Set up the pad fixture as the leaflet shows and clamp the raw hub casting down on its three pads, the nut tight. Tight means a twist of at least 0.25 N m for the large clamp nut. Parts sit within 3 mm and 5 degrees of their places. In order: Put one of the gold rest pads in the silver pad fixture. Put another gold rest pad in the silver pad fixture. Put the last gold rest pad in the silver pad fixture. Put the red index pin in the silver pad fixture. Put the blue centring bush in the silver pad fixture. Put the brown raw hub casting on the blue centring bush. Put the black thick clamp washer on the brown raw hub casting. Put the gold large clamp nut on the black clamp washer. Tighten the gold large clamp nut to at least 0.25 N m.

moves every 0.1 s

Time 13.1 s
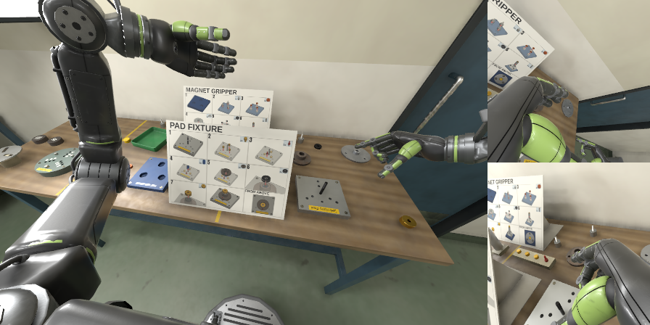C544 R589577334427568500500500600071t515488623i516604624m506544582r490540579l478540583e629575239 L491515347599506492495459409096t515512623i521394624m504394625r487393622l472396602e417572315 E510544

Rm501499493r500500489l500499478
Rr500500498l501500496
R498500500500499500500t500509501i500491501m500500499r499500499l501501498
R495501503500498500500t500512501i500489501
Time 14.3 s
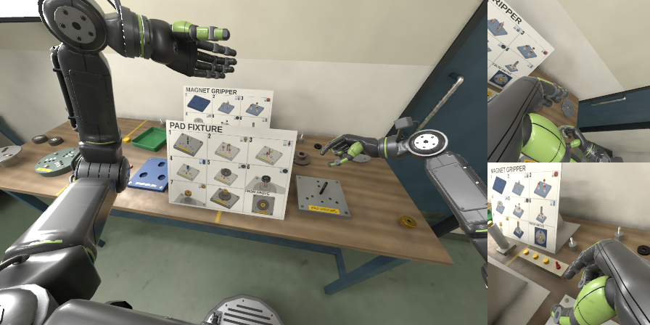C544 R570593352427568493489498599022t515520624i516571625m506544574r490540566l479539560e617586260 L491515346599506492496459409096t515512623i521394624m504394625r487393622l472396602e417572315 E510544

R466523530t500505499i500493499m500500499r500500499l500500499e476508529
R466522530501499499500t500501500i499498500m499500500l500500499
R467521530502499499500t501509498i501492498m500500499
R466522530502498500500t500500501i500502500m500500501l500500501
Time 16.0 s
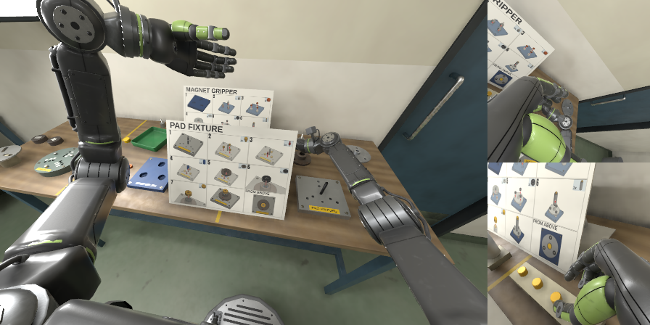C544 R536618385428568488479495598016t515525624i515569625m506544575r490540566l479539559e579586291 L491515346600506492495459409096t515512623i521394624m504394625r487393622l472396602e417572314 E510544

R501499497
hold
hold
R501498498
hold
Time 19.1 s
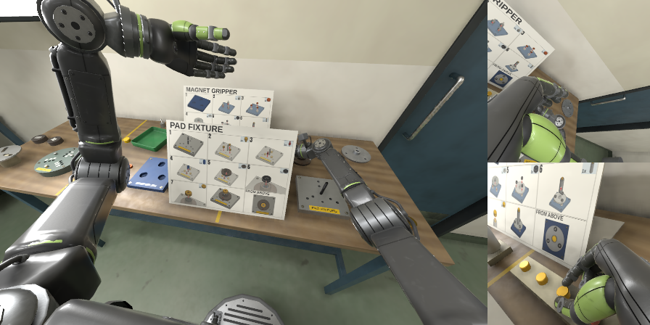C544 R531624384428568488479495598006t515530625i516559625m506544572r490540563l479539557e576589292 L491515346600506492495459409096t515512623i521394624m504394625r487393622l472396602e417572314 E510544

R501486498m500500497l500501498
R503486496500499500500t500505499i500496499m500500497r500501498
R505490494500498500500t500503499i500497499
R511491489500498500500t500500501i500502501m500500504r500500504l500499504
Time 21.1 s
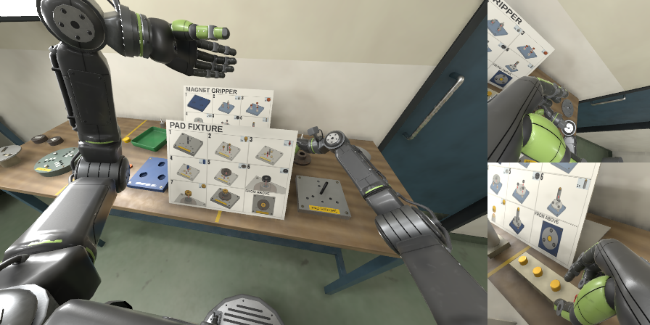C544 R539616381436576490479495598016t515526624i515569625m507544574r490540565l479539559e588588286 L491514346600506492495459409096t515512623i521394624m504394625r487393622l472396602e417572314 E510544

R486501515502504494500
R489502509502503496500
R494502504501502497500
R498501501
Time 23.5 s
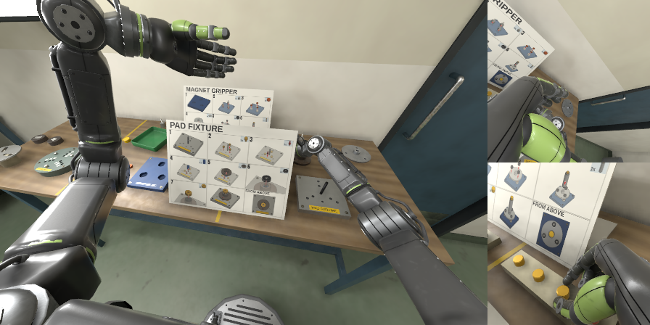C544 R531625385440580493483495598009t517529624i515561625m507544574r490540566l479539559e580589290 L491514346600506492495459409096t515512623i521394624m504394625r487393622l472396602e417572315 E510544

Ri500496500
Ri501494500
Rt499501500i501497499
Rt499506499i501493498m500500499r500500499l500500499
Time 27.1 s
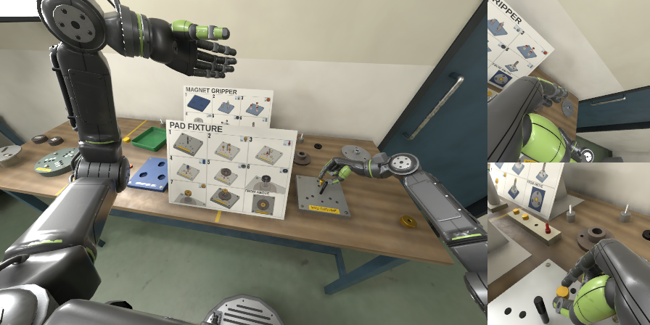C544 R577618350440579489475495597007t517529624i516558626m507543567r490542560l479540555e616591257 L491514346599506492495459409096t515512623i521394624m504394625r487393622l472396602e417572315 E510544

hold
hold
R499501499501500501500
R499503499502500502500
R499503499
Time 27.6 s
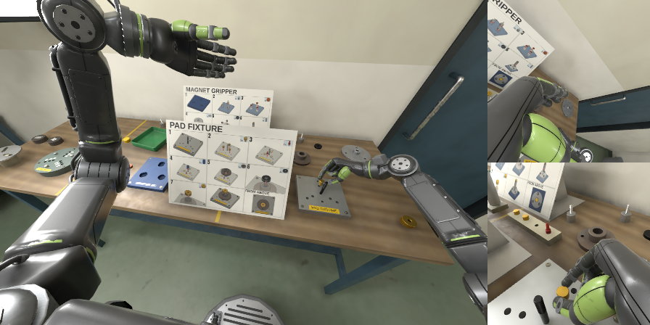C544 R577619350439579490475493597007t517529624i516558626m507543567r490542560l479540555e615592257 L491514346599506492495459409096t515512623i521394624m504394625r487393622l472396602e417572315 E510544

R499503500
R499503499
R499504499
R500504499
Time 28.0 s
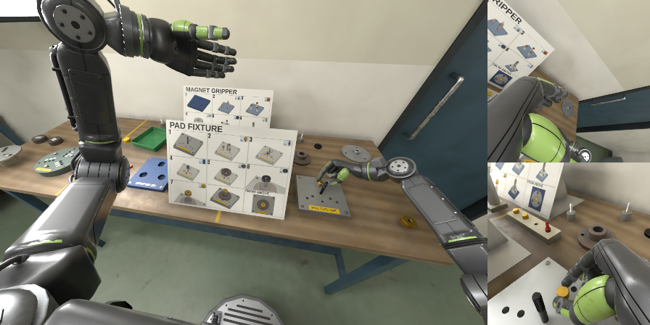C544 R577621350439579490475493596007t517529624i516558626m507543567r490542560l479540555e615593257 L491514346599506492495459409096t515512623i521394624m504394625r487393622l472396602e417572315 E510544

R500505499
R499506499
R499505499
R500502499
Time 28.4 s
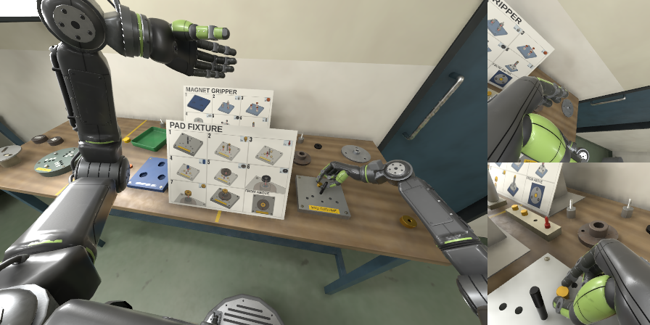C544 R576624350439579490475493596007t517529624i516558626m507543567r490542560l479540555e614594257 L491514346599506492495459409096t515512623i521394624m504394625r487393622l472396602e417572315 E510544

R500500499
hold
hold
R499498499t499503499i500497499
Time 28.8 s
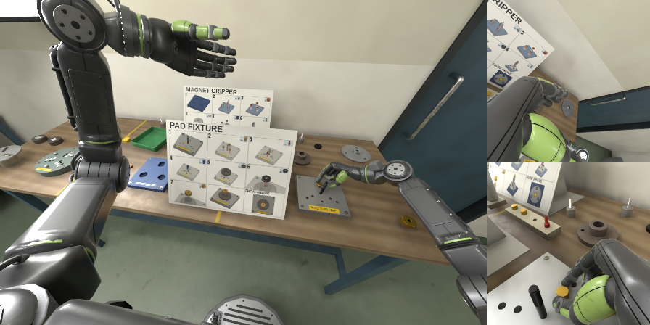C544 R577624350439579490475493597007t517529624i516558626m507543567r490542560l479540555e614594257 L491514346599506492495459409096t515512623i521394624m504394625r487393622l472396602e417572315 E510544

Rt500499500i500499500
R499496499t500498500i500502500
R499494500t501496500i500504500
R495493503500501501500t500493500i499511500m500500502r500499501l500500501
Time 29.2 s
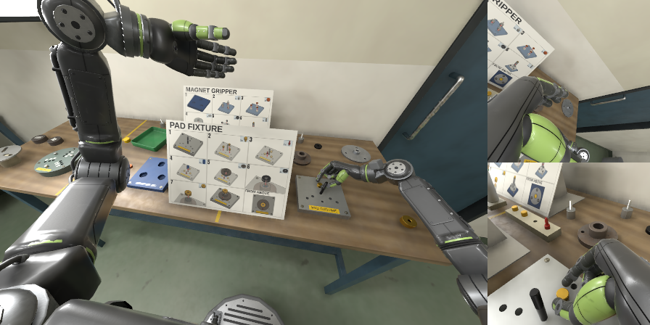C544 R576623350439578490475493597011t517526624i516560626m507543567r490542560l479540555e614594257 L491514346599506492495459409096t515512623i521394624m504394625r487393622l472396602e417572315 E510544

R490493508t499495500i499510500r500500502l500500502
R482492516499501502500t498500500m500501504r500500502
R475491522499502502500i500502500r500500502l500500502
R468490527500503502500m500500502r500500502
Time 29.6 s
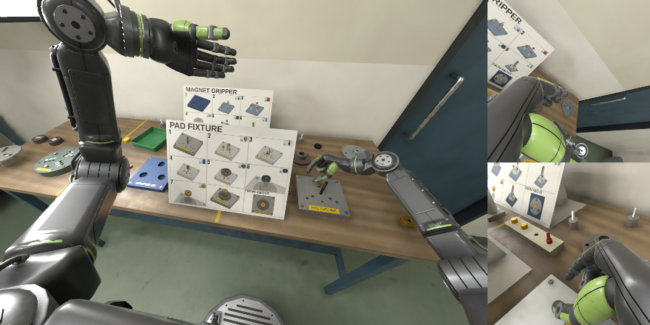C544 R569620357437577490477493597018t516524624i515569626m507544571r490542562l479540557e610594264 L491514346599506492496459409096t515512623i521394624m504394625r487393622l472396602e417572315 E510544

R464488531500503502500m500500502r500500502l500500502e478494531
R463489532499503502500r500500502e475492533
R463490533499504503500m500500502e472493532
R460494530499505504500r500499501l500499501
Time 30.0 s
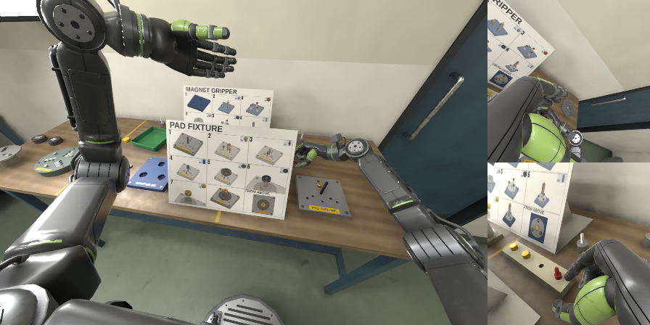C544 R552615373432573492483494598017t516524624i515569626m507544573r490541565l478540559e600591277 L491514346600506492496459409096t515512623i521394624m504394625r487393622l472396602e417572314 E510544

R458496526499506504500r500499501
R458498521500505504500
R459500517500504503500l501500500
R463502513500503502500
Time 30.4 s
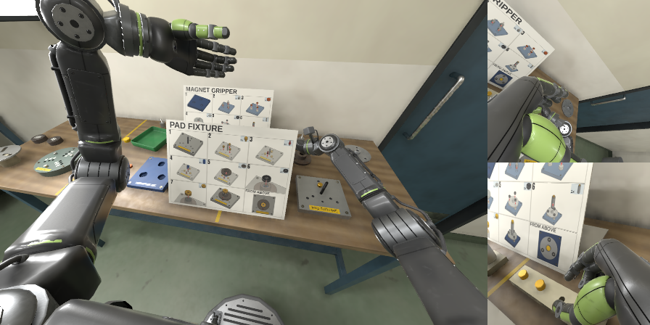C544 R533615383428569496489495599017t516524624i515569626m507544574r490541566l479539559e587590286 L491514346600506492495459409096t515512623i521394624m504394625r487393622l472396602e417572315 E510544

R469503510500502502500
R478503506
R485503503500502501500
R493502501
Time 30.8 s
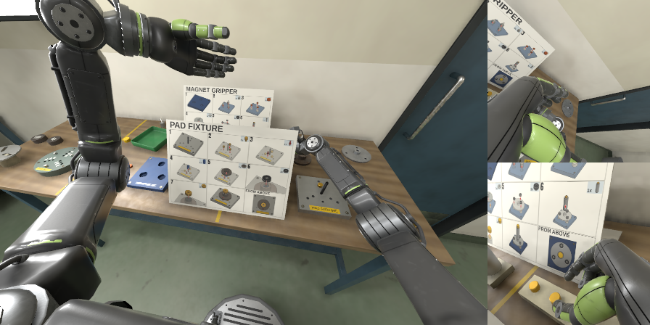C544 R524617386427568497492495600017t516524624i515569626m507544574r490541566l479539559e579591289 L491514346600506492495459409096t515512623i521394624m504394625r487393622l472396602e418572314 E510544

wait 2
R501498498
hold
R497503499
R492510500
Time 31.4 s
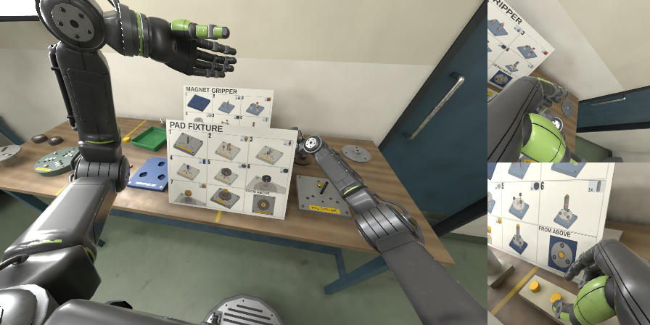C544 R524618386427568498492495600017t516524624i515569626m507544574r490541566l479539559e578591289 L491514346600506492495459409096t515512623i521394624m504394625r487393622l472396602e417572314 E510544

R489513499
R490513499
R493510499
R497506498
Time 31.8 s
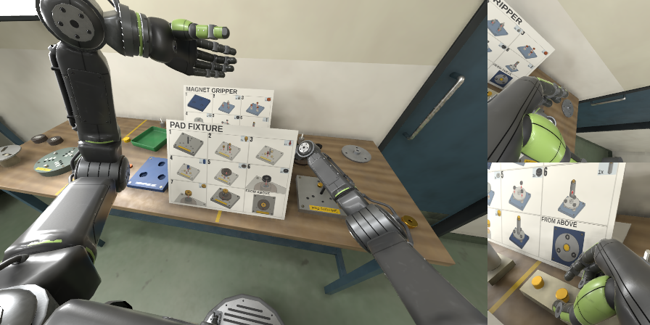C544 R519624387427568497492495600017t516524624i515569626m507544574r490541566l479539559e574593290 L491514346600506492495459409096t515512623i521394624m504394625r487393622l472396602e417572314 E510544

R500502498
hold
Rt499500500
Rt498500500
hold
Rt498505500i500494500
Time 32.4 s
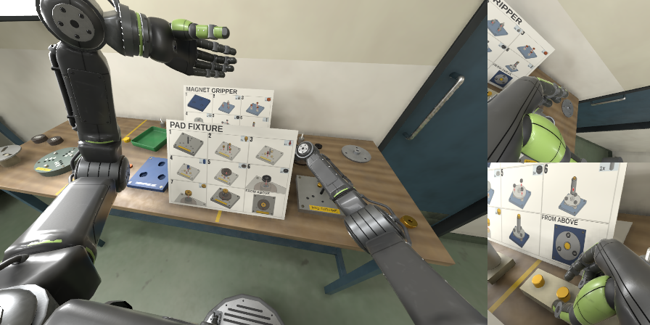C544 R519625387427568498492495600017t516525624i515569626m507544574r490541566l479539559e574593290 L491514346600506492495459409096t515512623i521394624m504394625r487393622l472396602e417572315 E510544

hold
Rt499505500i500494500
Rt499505500i501493500
Rt499500500i501494500
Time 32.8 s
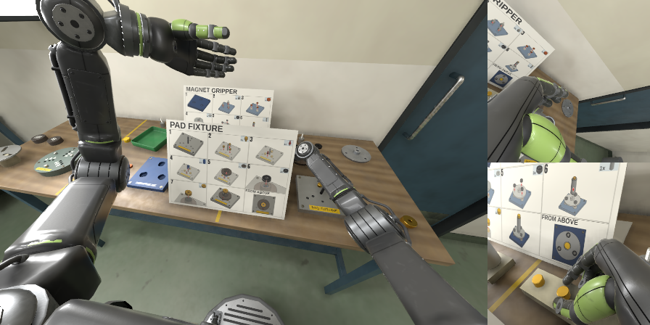C544 R519625387427568497492495600008t517529625i516561626m507544574r490541566l479539559e574593290 L491514346600506492495459409096t515512623i521394624m504394625r487393622l472396602e417572315 E510544

Ri501493500
Ri500493499
Rt498507498i500495498
Rt499512497i501493497m500500498r500500498l500500498
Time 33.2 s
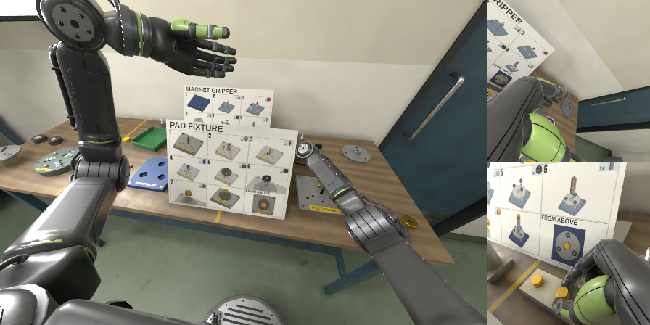C544 R519625387427568497492495600007t516528625i516557626m507544574r490541566l479539559e574593290 L491514346600506492495459409096t515512623i521394624m504394625r487393622l472396602e417572314 E510544

Rt499515496i501491496m500500497r500500497
R501498498t499512497i501492497l501500497
R501495499t499507498i501495498m500500497r500500497
R501490499t500505499m500500497r500500497l500500498
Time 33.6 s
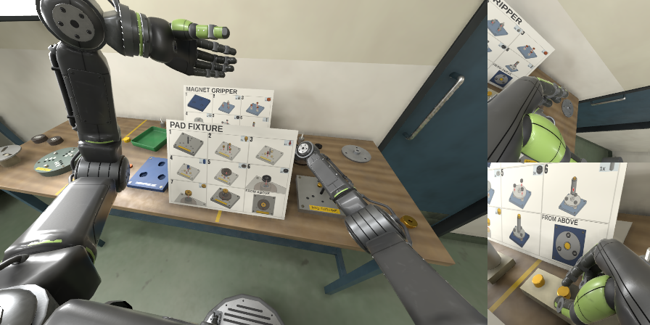C544 R519625387427568497492495600006t516530624i516558626m507544571r490540563l479539556e574593290 L491514346600506492495459409096t515512623i521394624m504394625r487393622l472396602e417572315 E510544

R500483499m500500497l500500498
R504478500501502500500t500506499i501495499r500501498l500501498e509491501
R510476501501506500500e515491499
R521474503500510501500
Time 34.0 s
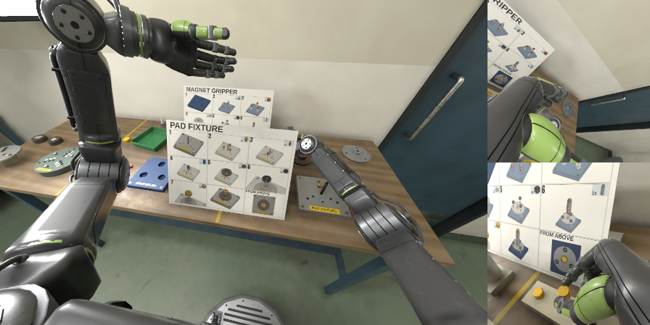C544 R522616388427568503498494600006t515530625i516559626m507544568r490541560l479540554e579591289 L491515346600506492495459409096t515512623i521394624m504394625r487393622l472396602e417572314 E510544

R532472504500513501500
R539471501500516500500
R541473494500518500500
R537476486500518501500t501506499
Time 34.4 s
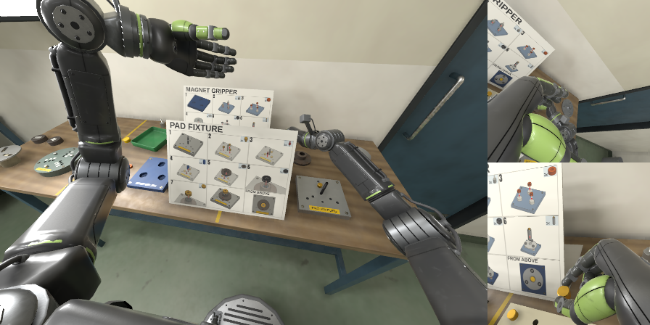C544 R539604388430568521523494597006t515530625i516559626m507544568r490541560l479541554e592588285 L491515346599506492495459409096t515512623i521394624m504394625r487393622l472396602e417572314 E510544

R529481477499518501500t502507498i501493497
R521483470499518501500t502508498i501492497m500500499r499501499
R516486465500519501500t501509498i501491497m500500497r499501498l500500499
R512489461500519500500t501510497i501490497l500501498e517509478
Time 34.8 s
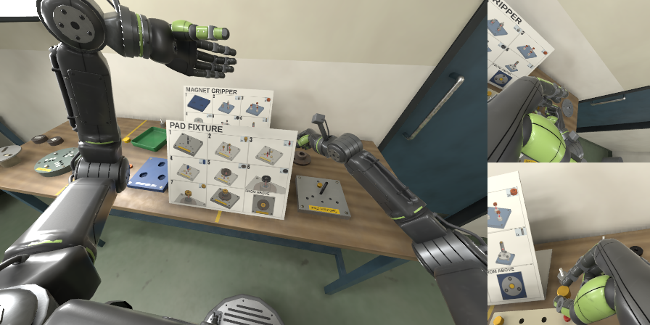C544 R548597376438568540550494586006t516530625i516558625m507544566r490542559l479541553e603591274 L491515346599506492495459409096t515512623i521394624m504394625r487393622l472396602e417572314 E510544

R509491459499519500500t501511497i502489497m500500497r500501498
R507494458499519501500m500501498r500501498l500501498
R506496458499518501500
R505499459499518500500
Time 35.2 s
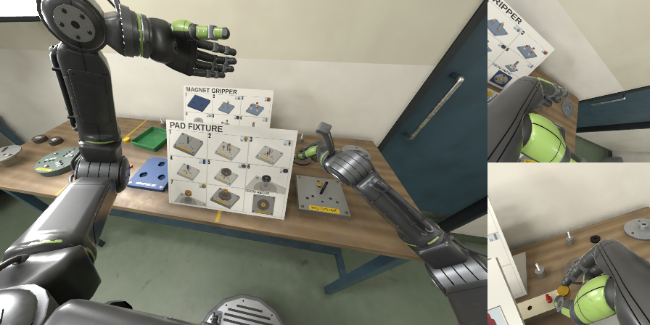C544 R552595359452568556572494569006t516531624i516558626m507545564r490543557l478542551e607595266 L491514346599506492495459409096t515512623i521394624m504394625r487393622l472396602e417572315 E510544

R505502460499519500500e497510494
R506504463499519501500e495510496
R507507466499519500500e492511497 L500499499
R508512470499519500500e489513498
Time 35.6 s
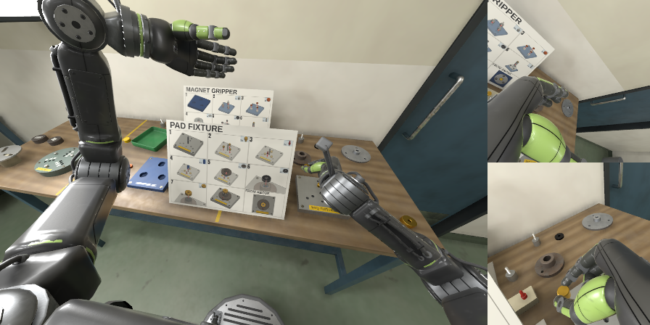C544 R556597344470567568589494545006t516531624i516558626m507545563r490543556l478542551e606600263 L491515347599506492495459409096t515512623i521394624m504394625r487393622l472396602e417572315 E510544

R509516475499519500500e488514499
R511520481498519500500e488514499
R512523486498519500500e487513498
R512526491499518500500e487513497
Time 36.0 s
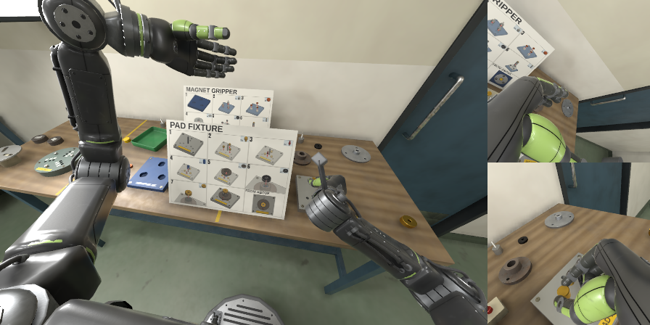C544 R562606336490567573598495518006t516531624i516558626m507545563r490543556l478542551e601606262 L491514347599506492495459409096t515512623i521394624m504394625r487393622l472396602e417572315 E510544

R512527495499518500500t502509498i501491497m500500499e483518494
R511525498499516500500t501506499i500494498m499500500e474526490
R507522500499513500500t501505499i500495498m500499502r500499501l501499501e473526489
R504518499500510500500t501506499i500494498m500499503r500499502l501499502e477519492
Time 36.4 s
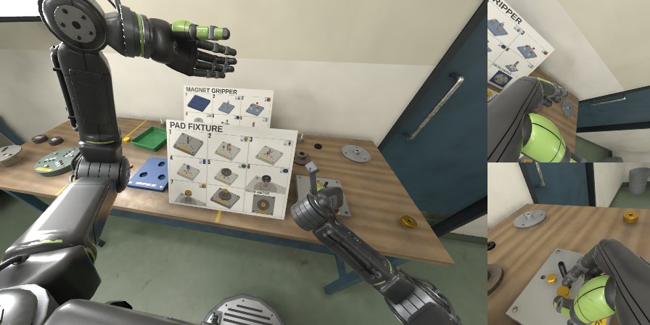C544 R566616336506568573600495497007t516530625i516559626m507544564r490542557l478541552e592615258 L491515347599506492495459409096t515512623i521394624m504394625r487393622l472396602e417572315 E510544

R502511499500508500500t501506499i501495499e483512496
R501506499500505500500m500500502r500500502l500499502e489507498
R500502499i501494498
Rt501505499r500500501
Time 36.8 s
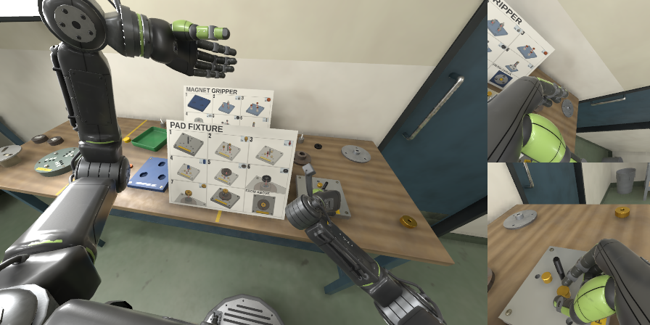C544 R567619336510568573599495491006t517530625i516559626m507544567r490542559l478540554e587619256 L491515347600506492495459409096t515512623i521394624m504394625r487393622l472396602e417572315 E510544

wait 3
R501499499
hold
R501499499
hold
hold
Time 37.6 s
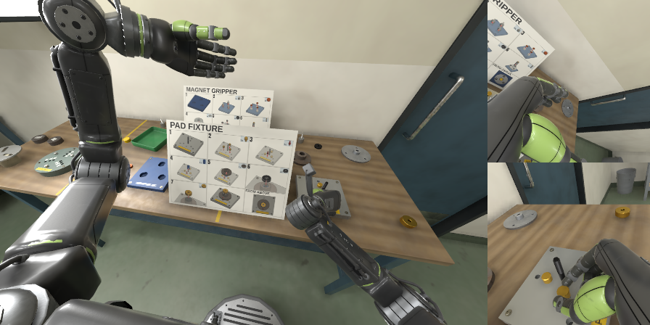C544 R567619336510568573599495491007t517530625i516559626m507544567r490542560l478540554e587619256 L491515347599506492495459409096t515512623i521394624m504394625r487393622l472396602e417572315 E510544

R499500499
R498502498500500499500e493505498
R498503498e490507495
R499503499e492506495
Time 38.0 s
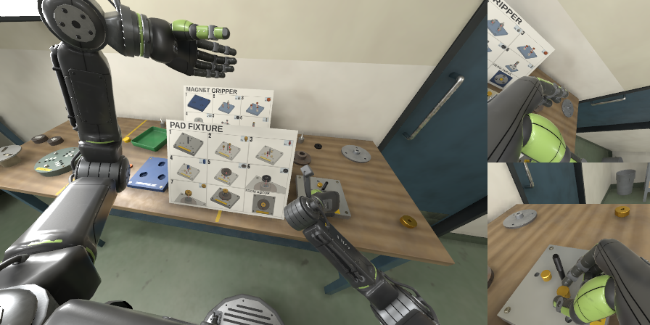C544 R566620336511568572599494491007t517530625i516559626m507544567r490542560l478540554e585621255 L491514347599506492495459409096t515512623i521394624m504394625r487393622l472396602e417572315 E510544

R500503499500500500500e493505495
R500504499e493505495
R500504499e493505494
R500505499t500506498m500500501r500500501e493505494
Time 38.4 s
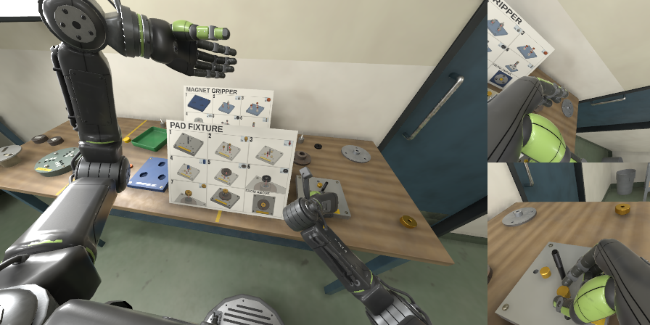C544 R566623336510568572599494491007t517530625i516559626m507544567r490542560l478540554e582623253 L491515347599506492495459409096t515512623i521394624m504394625r487393622l472396602e417572315 E510544

R501506498e494505493
R501506498e494505494
R500503499e496503497
Re498501499
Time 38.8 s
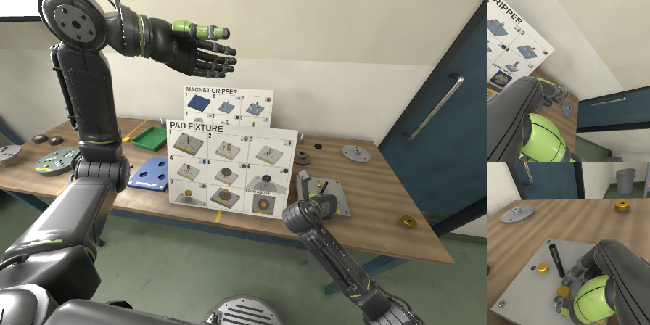C544 R566625336511568572599494491007t517530625i516558626m507544568r490542560l478540554e580625250 L491514347600506492495459409096t515512623i521394624m504394625r487393622l472396602e418572315 E510544

hold
hold
Rt500504499i501496499
R501497499t500501500i500499500e495502499
R501495499t500499500i500501500e494502499
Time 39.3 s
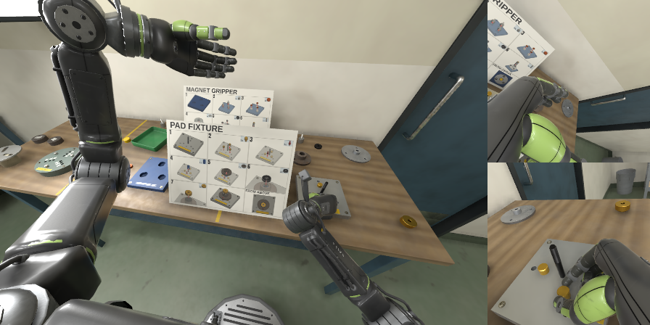C544 R566625336511568572599494491007t517529625i516559626m507544568r490542560l478540554e579625250 L491515347599506492495459409096t515512623i521394624m504394625r487393622l472396602e417572315 E510544

R500494498t500497500i499503500
R499490497500497500500t500495500i499505500
R498484496501494500500t499494500i499510500m500500502r500500502l500500502
R496480497501490500500t499498500i500508500m500499504l500500503
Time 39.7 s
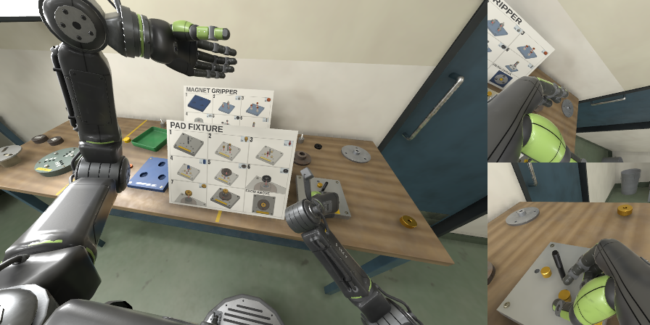C544 R565620335507568573600494496015t516525625i515564626m507544568r490542561l478540555e580625249 L491515347600506492495459409096t515512623i521394624m504394625r487393622l472396602e418572315 E510544

R492479499501487500500
R488481504502484500500i500501500m499499503r500500502
R486484510502482500500m499500502r500500502l500500502e514493505
R486487515502481500500m500500502r500500502e515491506
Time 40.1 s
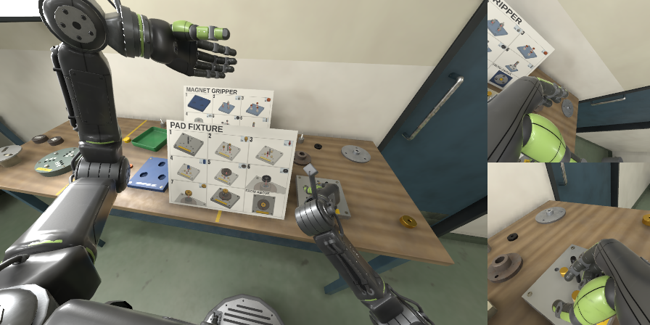C544 R560612338490567574598494518017t516525625i515569626m506543573r490542563l478540557e584623251 L491515347600506492495459409096t515512623i521394624m504394625r487393622l472396602e417572315 E510544

R487490519502481501500e514491505
R490491522502482501500r500499501e514491505
R493493524502482501500r500499501l501499501e515489505
R495494526502481501500e517488506
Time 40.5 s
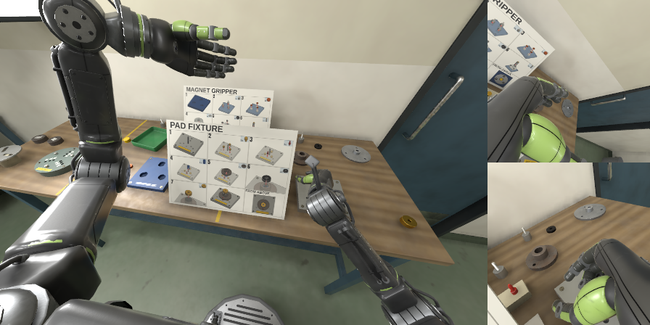C544 R554609347469565570589494545016t516525625i515569626m507543574r490541565l478540559e590619253 L491515347599506492495459409096t515512623i521394624m504394625r487393622l472396602e417572315 E510544

R497496528502481501500r500499501e518486507
R498496530502481501500
R499496531502481501500
R500497532501481501500
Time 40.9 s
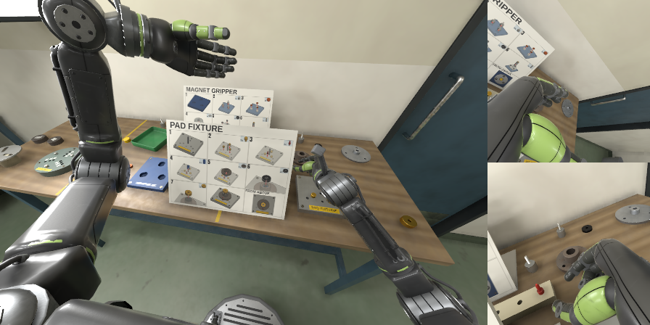C544 R552607360450563559573494568016t516525625i515569626m507543574r490540566l479539560e597612257 L491514347600506492495459409096t515512623i521394624m504394625r487393622l472396602e417572315 E510544

R500497533501482502500
R498498533502482502500
R496500532501481501500
R494500532501481501500
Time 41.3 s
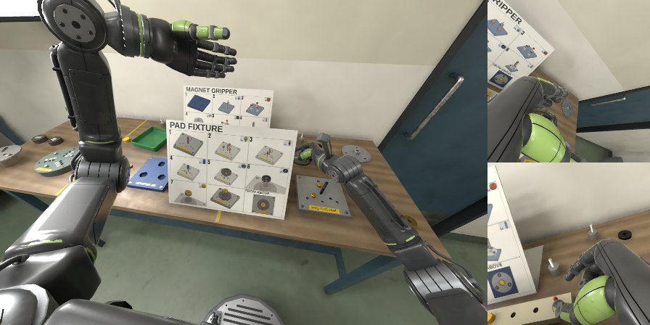C544 R550607374433561543551495586016t516525625i515569626m507543574r490540566l479539560e601603266 L491514347599506492495459409096t515512623i521394624m504394625r487393622l472396602e417572315 E510544

R491501531501482502500
R485503528501483502500
R478505524501485501500
R468507517501486501500
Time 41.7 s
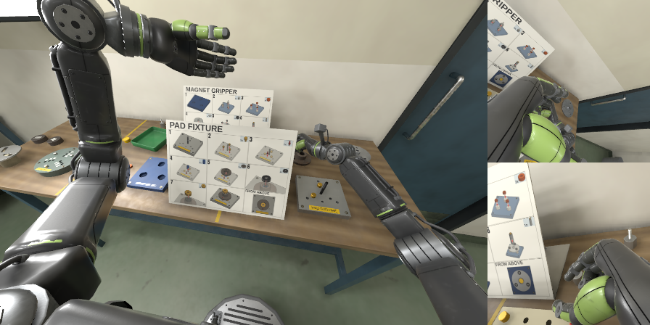C544 R544608386423558525527495596016t516525625i515569626m507543574r490540566l479539560e595595278 L491514346599506492496459409096t515512623i521394624m504394625r487393622l472396602e417572315 E510544

R459510511501488501500
R454512504500491500500
R454512498500493500500
R460511495500495500500
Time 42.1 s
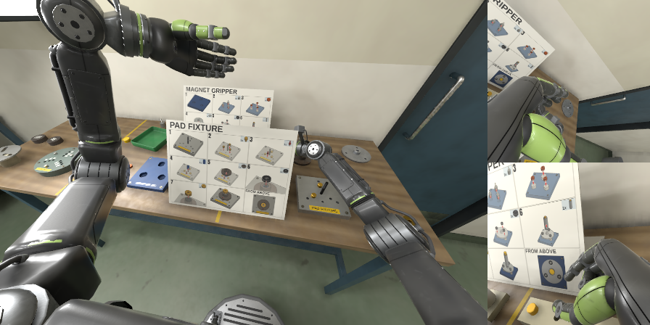C544 R525613389419557513512495599016t516525625i515569626m507543574r490540566l479539560e583595285 L491514346600506492495459409096t515512623i521394624m504394625r487393622l472396602e417572314 E510544

R468511494
R477509494500499500500
R484507495
R493504497
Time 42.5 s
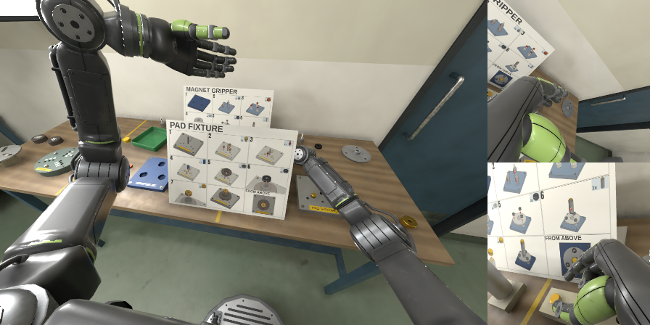C544 R514618387419558511509495599016t516525625i515569626m507543574r490540566l479539560e577597286 L491514346600506492495459409096t515512623i521394624m504394625r487393622l472396602e417572314 E510544

R498500498500500501500
hold
hold
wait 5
R495506501
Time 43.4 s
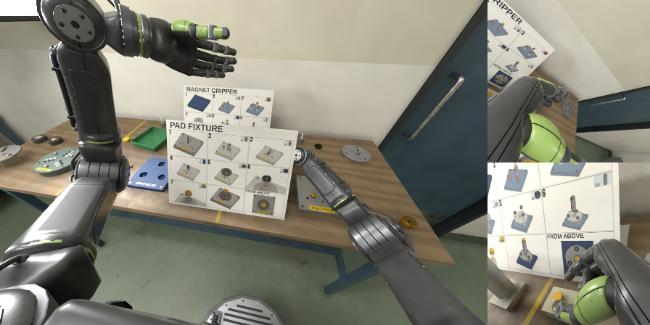C544 R513618387419557511509495599016t516525625i515569626m507543574r490540566l479539560e577598286 L491514346600506492495459409096t515512623i521394624m504394625r487393622l472396602e417572314 E510544

R489513504
R487514503
R489512501
R494508500
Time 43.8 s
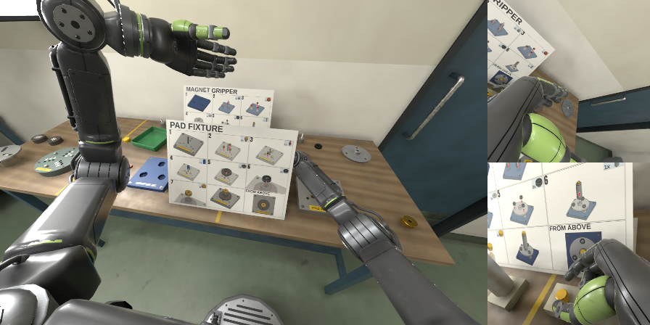C544 R508624389418557511509495599016t516525625i515569626m507543574r490540566l479539559e570598287 L491514346600506492495459409096t515512623i521394624m504394625r487393622l472396602e418572314 E510544

R499505498
hold
hold
hold
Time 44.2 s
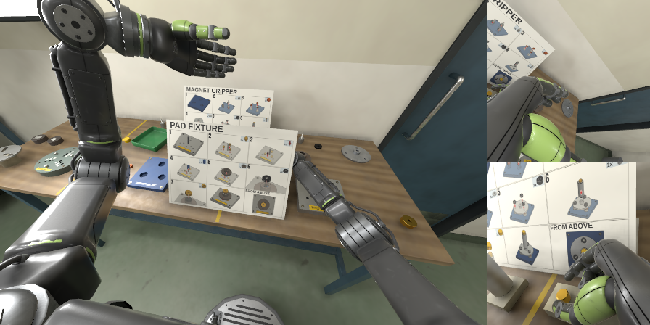C544 R508625390419558511509494599016t516525625i515569626m507543574r490540566l479539559e569598288 L491514347600506492495459409096t515512623i521394624m504394625r487393622l472396602e418572315 E510544

R500500498499496497500
R500496498499493493500l499500501
R499496499500492493500
R499499499500493494500
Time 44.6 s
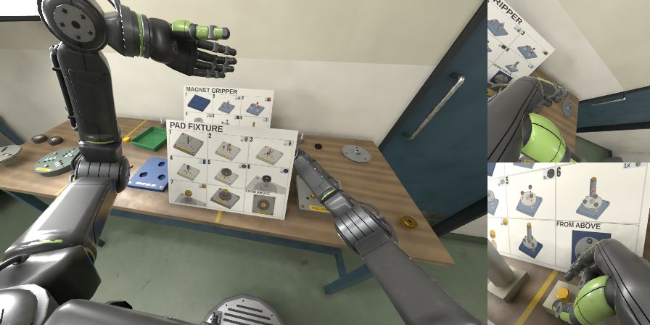C544 R507625389424565503499495600016t516525625i515569626m507543574r490540566l478539560e568595290 L491515346600506492495459409096t515512623i521394624m504394625r487393622l472396602e418572314 E510544

R500501499500496496500
R500501498
Rt499500500
Rt498500500
R501500499
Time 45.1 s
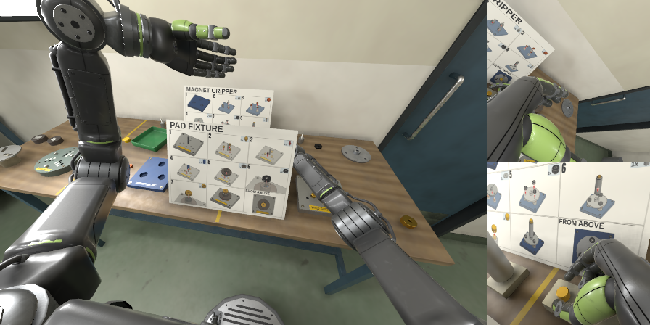C544 R507625389425567501496495600016t517525625i515569626m507543574r490540566l478539560e567593292 L491514346600506492495459409096t515512623i521394624m504394625r487393622l472396602e417572315 E510544

Rt497499500
Re501497500
Re505493503
R501501498t496499500e508490504
